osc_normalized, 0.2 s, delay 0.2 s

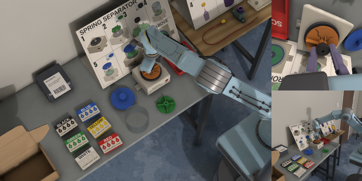R 564 270 885, 0 1 -100, -53 85 1, 27. Camera -221 815 2521, 39 -23 -89, -57 -82 -4

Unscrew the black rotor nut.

[0.011, 0.033, 0.007, 0.002, -0.012, 0.698, 0.53]
